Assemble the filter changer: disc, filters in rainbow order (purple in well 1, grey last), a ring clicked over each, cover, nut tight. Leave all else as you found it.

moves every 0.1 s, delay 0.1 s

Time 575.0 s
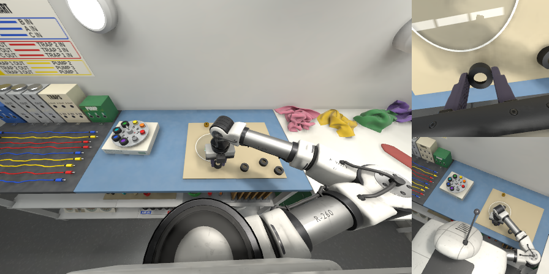C550 R509635324500600500600500507037e583569273 E498550

R449492528500506500500e468502560
R449493528500505500500e466500555
R449492528501505500500
R450492528501506500500
R450492528501506501500
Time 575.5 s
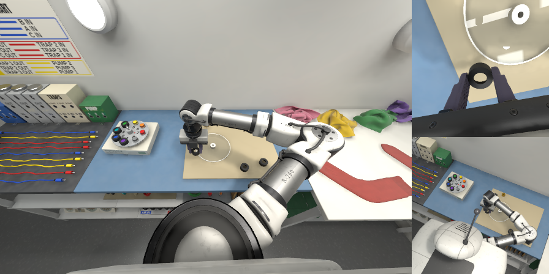C550 R483631339501600499600499497037e566568303 E498550

R450492528501506501500
R450492528501506500500
R450492528500506500500
R450493528500505500500
R450493528501505500500
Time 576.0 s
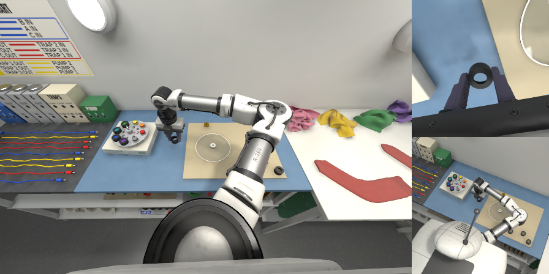C550 R458626353500600500599499486037e543566322 E498550

R449493528501506500500
R449492528501506501500
R450492528501506501500
R451492529501505500500
R450493529501505500500
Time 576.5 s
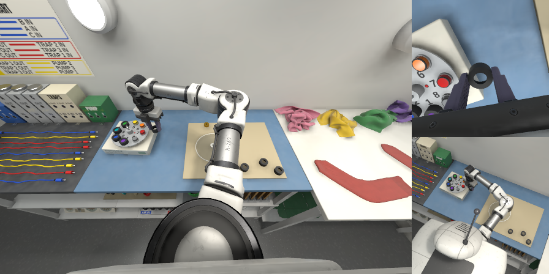C550 R432623367500600499597500476037e516564333 E498550

R450493529501505500500
R450494529501506500500
R454500527501506500500
R461508522501504500500
R474514516501503501500
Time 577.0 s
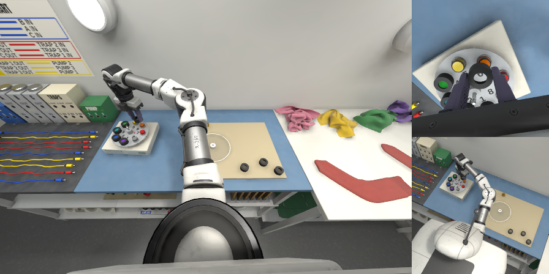C550 R407620380501600499594499467037e484565334 E498550

R487515510
R497512505
hold
hold
R500500500
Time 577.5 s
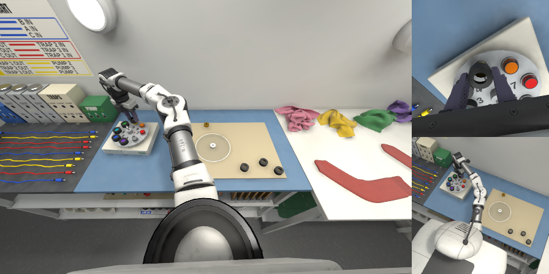C550 R400625385500600500593500464037e473568331 E498550

hold
R500501500
R501504500
R501507500
R501508501
R501507500
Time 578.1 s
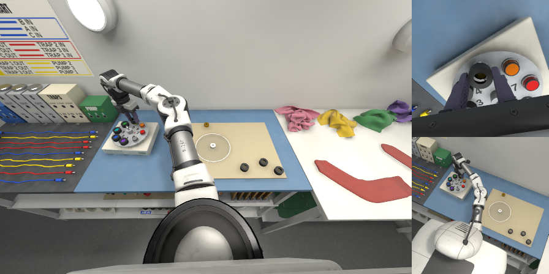C550 R400627385500600500593500464037e473569332 E498550

R501507500
R500507500
R500508500
R500508500
R500510500
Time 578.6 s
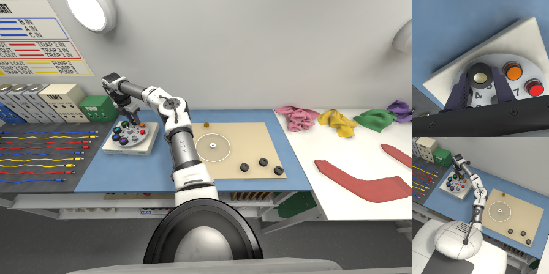C550 R400630385499600500593500464037e473571332 E498550

R500513500
R500516500500500499500
R500518500
R500520500
R500522500
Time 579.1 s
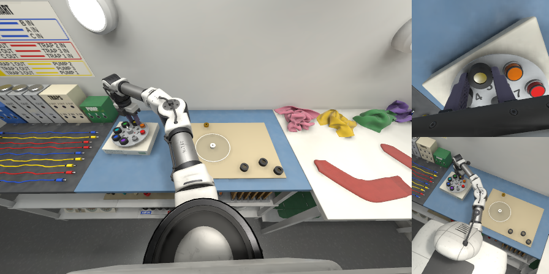C550 R399631386500600501593501464037e473571333 E498550

hold
hold
R500517500
R500513500
R500507500
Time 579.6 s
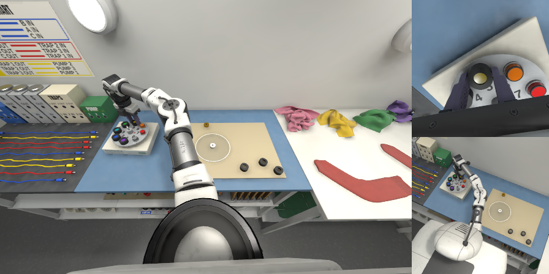C550 R399631386500600501593500464036e472571332 E498550

R501502500
R501499500
R501496500
hold
hold
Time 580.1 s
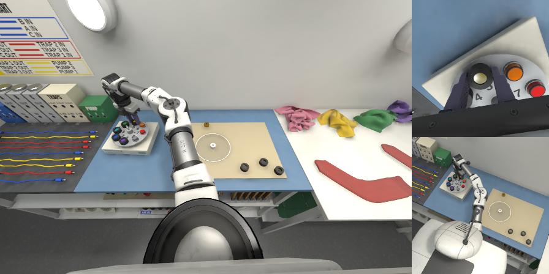C550 R400630385500600500593500464036e473571332 E498550

R500498500
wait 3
R500501500
R500502500500500500510
R500502500500500500507
hold
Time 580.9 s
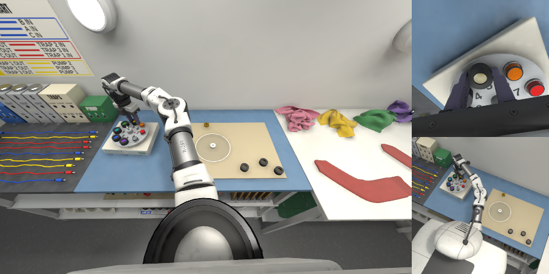C550 R400630385500600500593500464037e473571332 E498550

hold
R500500500
R500493500
R503485499
R515478493500499500500
R530478487500497500500
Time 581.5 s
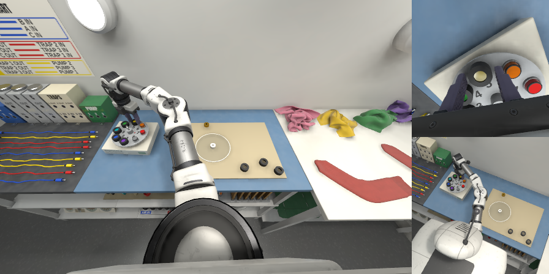C550 R400628385500600500593500464046e474569332 E498550

R543485482499496500500
R549495479499496500500
R552503477499496500500
R553505476499496500500
R553505476499495500500e560503493
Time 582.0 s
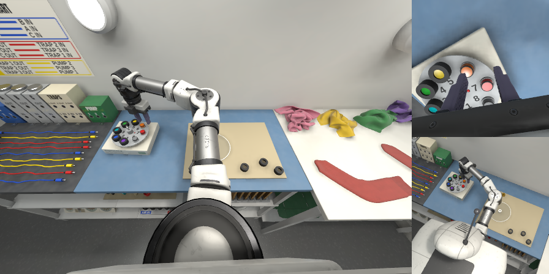C550 R420622376500600501595500470043e501564334 E498550

R553505476499495500500e559505489
R553505477499495500500
R553505477499496500500
R553505476499496500500
R553506476499496500500
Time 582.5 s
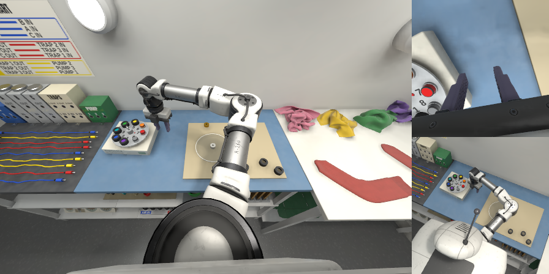C550 R447624365500600501597500477043e530566328 E498550

R553506477499495500500
R553505477499495500500
R553505477499495499500
R552505477499496499500
R552505477500496500500
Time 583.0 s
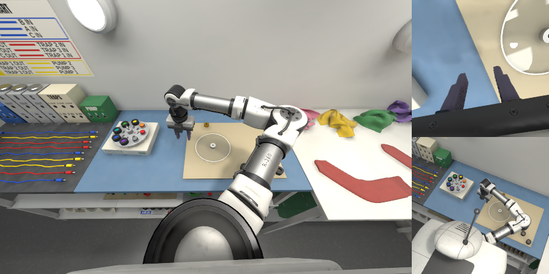C550 R473627353500600500599500485043e555566313 E498550

R553505477500496500500
R553505477499495500500
R552505477499495500500
R552505477499496500500e530507448
R552504477500496499500
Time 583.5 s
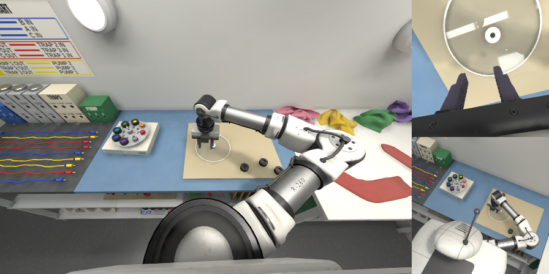C550 R500630342499600500600501493043e575567290 E498550

R552504477500496499500
R552505477500496500500
R552506477499496500500
R550507478499496500500
R544509481500496500500
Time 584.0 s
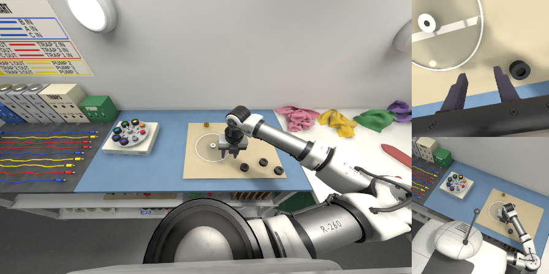C550 R527632330499600500600501500043e586570261 E498550

R536511485500497500500
R524512490500498499500
R512511495
R504507498
hold
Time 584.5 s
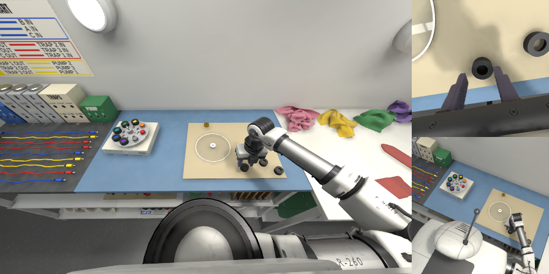C550 R542637323500600500600500505043e588572245 E498550

hold
hold
R500503501
R501508501
R501511501
R500512500e501509501
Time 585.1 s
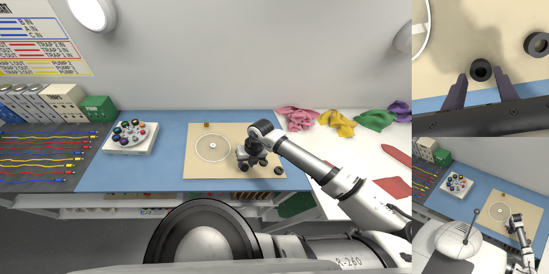C550 R543639323500600500600500505043e588572245 E498550

R500510500e500510499
R500507500e500507500
Re500502500
hold
R500500500500500500480
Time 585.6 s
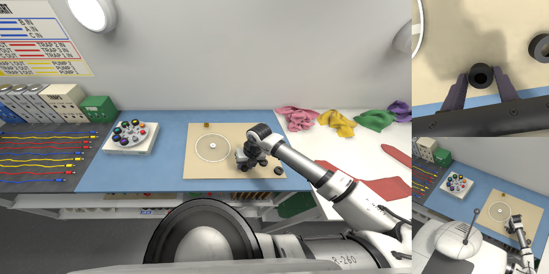C550 R543644323500600500600500505043e588576245 E498550

hold
hold
hold
hold
hold
R500498500
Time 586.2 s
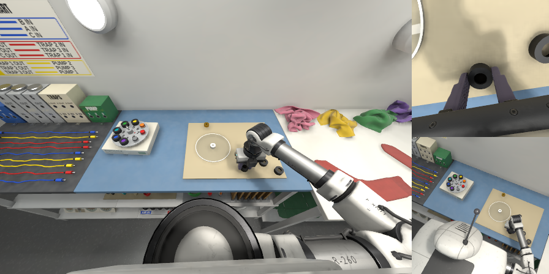C550 R543644323500600500600500505037e588576245 E498550

R497492501
R492485503500499500500
R477480510
R462479516500499500500
R451483521500498500500
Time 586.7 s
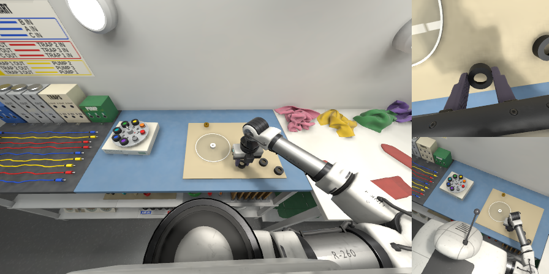C550 R537637326500600500600500506037e587573249 E498550

R447489523500498500500
R445492524500498500500
R445493523500498500500
R445494523500498501500
R445494523500498501500
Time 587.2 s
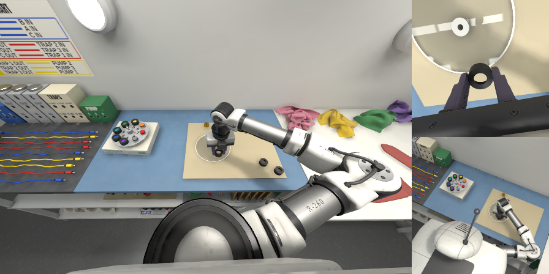C550 R510632337501600500600499509037e581570278 E498550

R445493524500498500500
R445493524501498500500
R445494524501498500500
R446494523e459501544
R446493523500498500500
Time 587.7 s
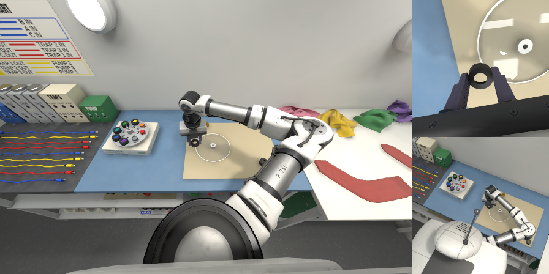C550 R482629349501600500599499512037e564568305 E498550

R445493523500498501500
R445493524501498501500
R445494524501498500500
R445494523501498500500
R445493523501498500500
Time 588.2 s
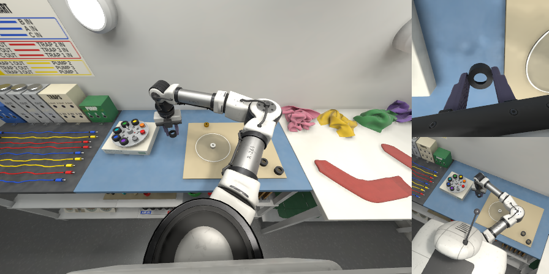C550 R454625361500600499599500516037e540567324 E498550

R446493524501498500500
R446493524500498500500
R445495524500498501500
R446496523501498501500
R452500521
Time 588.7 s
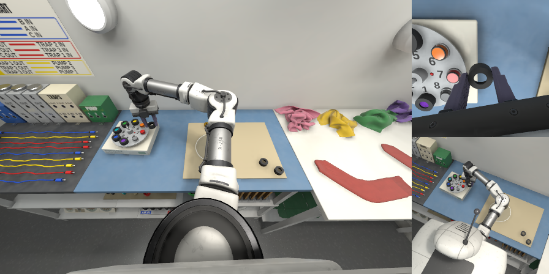C550 R426622372500600499598500519037e511566334 E498550

R460504518501499500500
R474509512
R488511507501499500500
R498508503
hold
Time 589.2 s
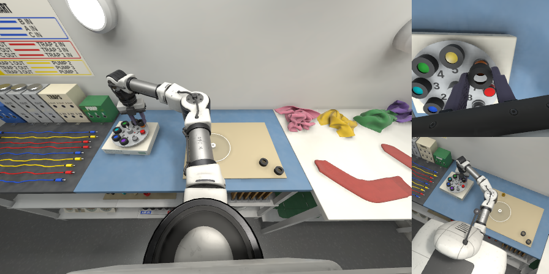C550 R411625379500600500598500521037e490567334 E498550

hold
hold
R500503501
R500507502
R500509501
R501508500
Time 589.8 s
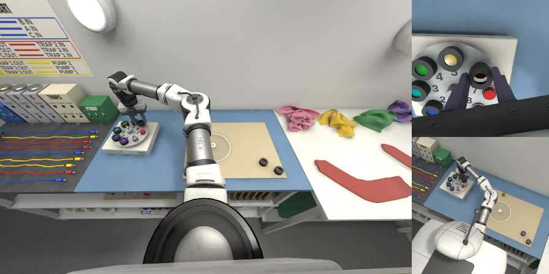C550 R411626379500600500598500521037e490568335 E498550

R501507500
R501507500
R500507500
R500507500
R500510500
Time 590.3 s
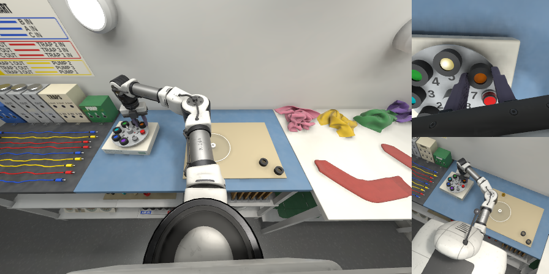C550 R411630379500600500598500521037e490570335 E498550

R500513500
R500516501
R501518501
R501519500
R501521500
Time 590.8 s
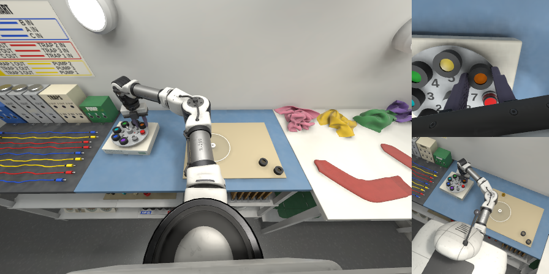C550 R411631380498600500598502520037e490571335 E498550

R501521500
hold
R501517500
R501512500
R501507500
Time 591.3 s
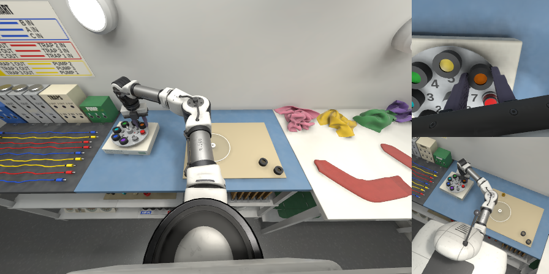C550 R411631380498600501598501520036e490571335 E498550

R501502500
R501499500
R501496500
R501496500
hold
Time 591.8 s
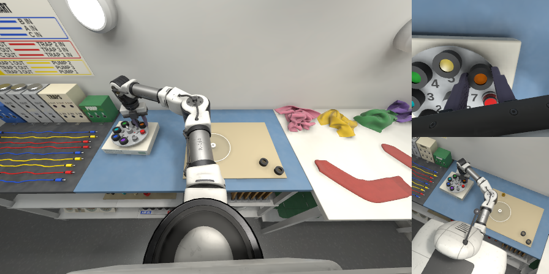C550 R412630379501600501598499520036e490570335 E498550

hold
hold
R500500500
R500501500499500501510
R500501500499500501507
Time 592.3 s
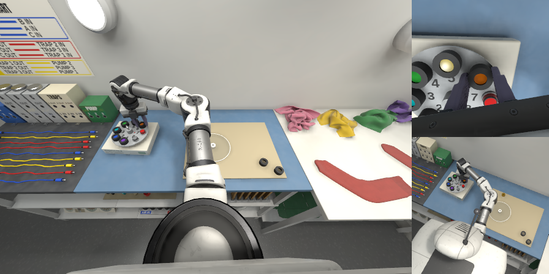C550 R411630379501600501598499520036e490570335 E498550

hold
hold
R500500499
R500492499
R503484499
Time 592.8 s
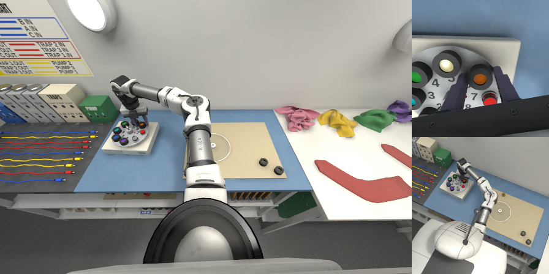C550 R411630379500600500598500520043e490570335 E498550

R517478495500501500500
R534479489500502500500
R547486485500504500500
R553496483500504500500
R556503482499504500500
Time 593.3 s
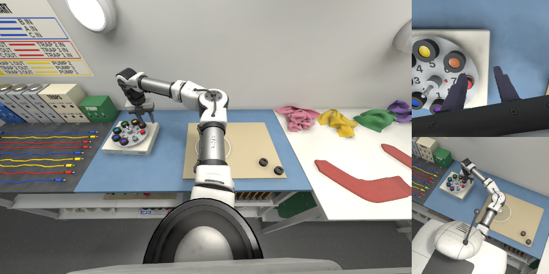C550 R425621375500600501599500517043e504565334 E498550

R557505482499504500500e559504487
R558505481499505500500e556504484
R557506481499505499500e555504480
R557505482499505500500
R557506482499504500500
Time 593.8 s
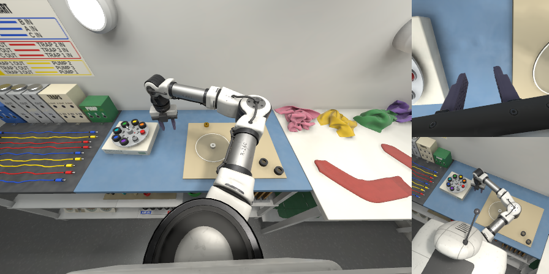C550 R454624366500600500600500509043e533566327 E498550

R557505482500504500500
R557505481500504499500
R556505482499505499500
R556505482499505500500
R556505482499504500500
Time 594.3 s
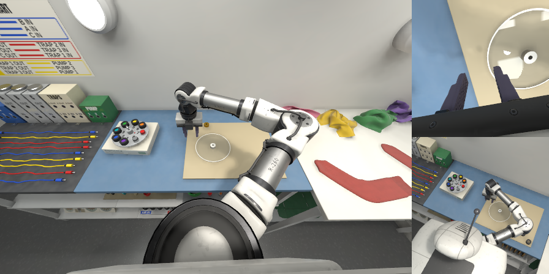C550 R483626357500600500600500501043e558567311 E498550

R557504482500504500500
R556505482500504500500
R556505482500505500500e529506453
R556505482499505499500
R556504482499505499500
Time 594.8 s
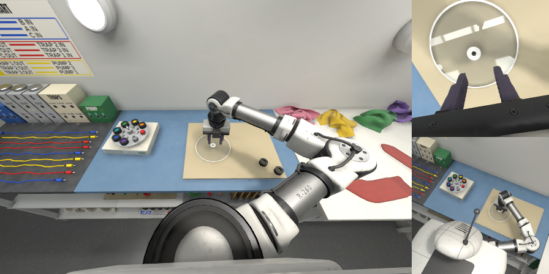C550 R511629347499600500600501494043e576569288 E498550

R557505482500504500500
R557505482500504500500
R556505482500504500500
R556505482499505500500
R556505482499505500500e506504458
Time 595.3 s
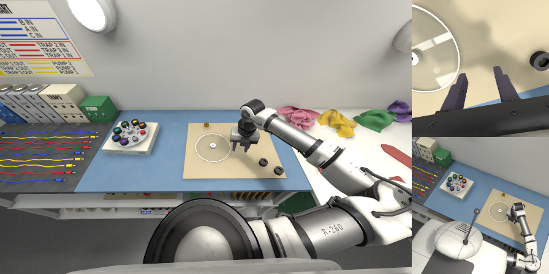C550 R540631338500600501599501486043e586570262 E498550

R555506483500504499500e504505460
R549509484500503499500e502507467
R541511487500503500500
R527512492
R514512496500501499500
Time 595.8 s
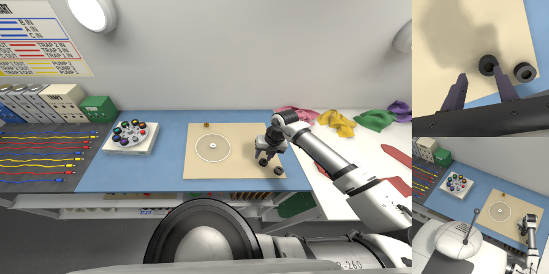C550 R565635331499600500598501480043e588573244 E498550

R504507499500501499500
R501503500
R500500500
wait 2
R500504500
R500508500
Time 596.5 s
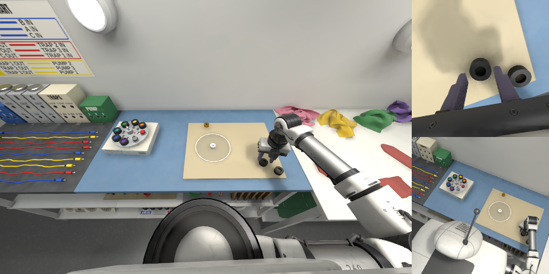C550 R567638330500600500598500479043e588574242 E498550

R500512500
R500512500
R500510500
R500506500
R500503500
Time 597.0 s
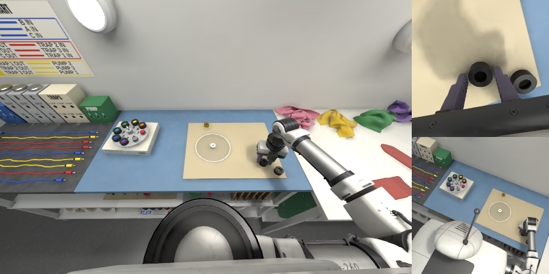C550 R567643330500600500598500479043e587577242 E498550

hold
hold
R500500500500500500480
hold
hold
hold
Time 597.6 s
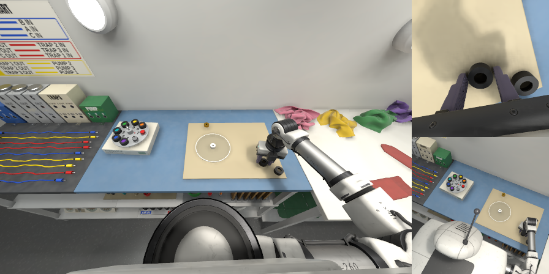C550 R567644330500600500598500479042e588577242 E498550

hold
hold
R498496501
R495488501
R484482504
R468479508
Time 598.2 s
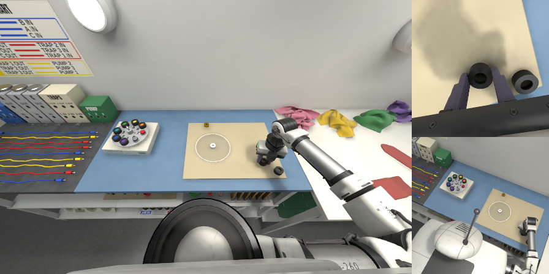C550 R566642330500600500598500479036e588576242 E498550

R453481512
R445487513
R442492514
R441494514e494501543
R441494514
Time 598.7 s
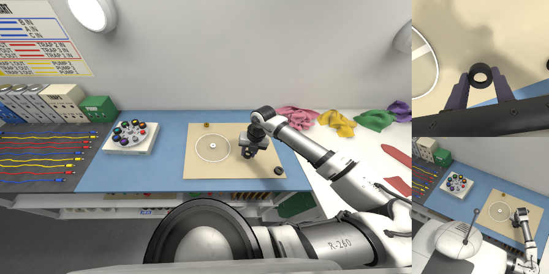C550 R543634336500600500598500479036e587572256 E498550

R442494514
R442494514
R442494515
R442494515
R442495514
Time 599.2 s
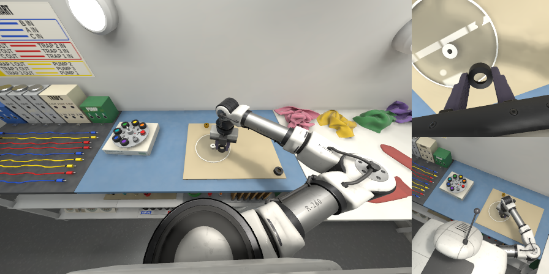C550 R514632343500600500598500479036e580571281 E498550

R442495514
R442494514
R442494514
R442494514
R442494515
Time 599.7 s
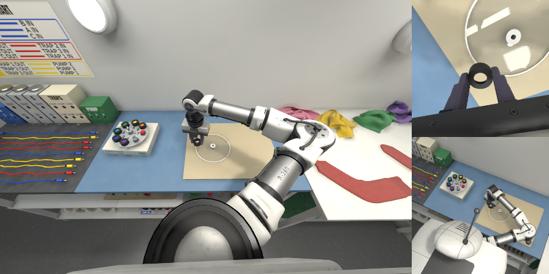C550 R484629350500600500598500479036e563569306 E498550

R442494515
R442494514
R442494514e448499530
R442494514501500500500e448501526
R442494514
